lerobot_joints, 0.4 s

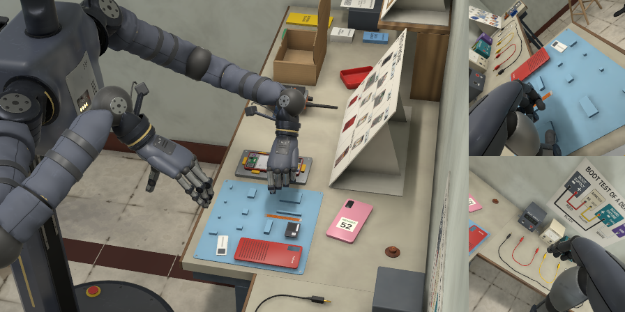R joints 74 72 -44 133 76 -95 54, 430 -281 366, 0 0 -100, 100 0 0, 96, tips 15 -12 123, 21 106 124, 4 106 125, -13 107 122, -28 104 102. L joints 41 33 -46 76 85 -75 -68, 534 152 36, -1 -3 -100, 1 100 -3, 21, tips 17 -22 107, 17 -72 108, 7 -44 75, -10 -40 66, -21 -39 60. Torso joints 745. Base. Camera 841 -1369 1339, -21 76 -61, 97 23 -4
{"right_j1.pos": 74.0, "right_j2.pos": 72.4, "right_j3.pos": -44.4, "right_j4.pos": 133.4, "right_j5.pos": 75.7, "right_j6.pos": -95.3, "right_j7.pos": 54.3, "right_grip.pos": 100, "right_thumb_x.pos": 14.9, "right_thumb_y.pos": -12.0, "right_thumb_z.pos": 123.1, "right_index_x.pos": 21.1, "right_index_y.pos": 105.6, "right_index_z.pos": 124.2, "right_middle_x.pos": 3.9, "right_middle_y.pos": 106.3, "right_middle_z.pos": 125.3, "right_ring_x.pos": -12.5, "right_ring_y.pos": 106.7, "right_ring_z.pos": 121.6, "right_little_x.pos": -28.2, "right_little_y.pos": 104.4, "right_little_z.pos": 102.2, "left_j1.pos": 41.4, "left_j2.pos": 32.7, "left_j3.pos": -46.1, "left_j4.pos": 76.3, "left_j5.pos": 84.6, "left_j6.pos": -74.5, "left_j7.pos": -67.9, "left_grip.pos": 22, "left_thumb_x.pos": 16.9, "left_thumb_y.pos": -22.1, "left_thumb_z.pos": 106.7, "left_index_x.pos": 16.6, "left_index_y.pos": -71.7, "left_index_z.pos": 107.9, "left_middle_x.pos": 6.6, "left_middle_y.pos": -44.0, "left_middle_z.pos": 74.6, "left_ring_x.pos": -9.8, "left_ring_y.pos": -40.1, "left_ring_z.pos": 66.3, "left_little_x.pos": -21.4, "left_little_y.pos": -38.9, "left_little_z.pos": 59.9, "t1.pos": 745.0, "forward.pos": 0.0, "left.pos": 0.0, "turn_left.pos": 0.0}

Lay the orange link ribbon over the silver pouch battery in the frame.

{"right_j1.pos": 74.0, "right_j2.pos": 72.4, "right_j3.pos": -44.4, "right_j4.pos": 133.5, "right_j5.pos": 75.7, "right_j6.pos": -95.4, "right_j7.pos": 54.4, "right_grip.pos": 100, "right_thumb_x.pos": 14.9, "right_thumb_y.pos": -12.0, "right_thumb_z.pos": 123.1, "right_index_x.pos": 21.1, "right_index_y.pos": 105.6, "right_index_z.pos": 124.3, "right_middle_x.pos": 3.9, "right_middle_y.pos": 106.3, "right_middle_z.pos": 125.3, "right_ring_x.pos": -12.6, "right_ring_y.pos": 106.7, "right_ring_z.pos": 121.6, "right_little_x.pos": -28.2, "right_little_y.pos": 104.3, "right_little_z.pos": 102.2, "left_j1.pos": 44.3, "left_j2.pos": 22.9, "left_j3.pos": -48.3, "left_j4.pos": 68.5, "left_j5.pos": 81.2, "left_j6.pos": -71.7, "left_j7.pos": -67.2, "left_grip.pos": 21, "left_thumb_x.pos": 16.9, "left_thumb_y.pos": -22.1, "left_thumb_z.pos": 105.9, "left_index_x.pos": 16.9, "left_index_y.pos": -71.4, "left_index_z.pos": 107.8, "left_middle_x.pos": 6.6, "left_middle_y.pos": -44.0, "left_middle_z.pos": 74.7, "left_ring_x.pos": -9.8, "left_ring_y.pos": -40.1, "left_ring_z.pos": 66.4, "left_little_x.pos": -21.0, "left_little_y.pos": -39.0, "left_little_z.pos": 60.4, "t1.pos": 745.1, "forward.pos": 0.0, "left.pos": 0.0, "turn_left.pos": 0.0}
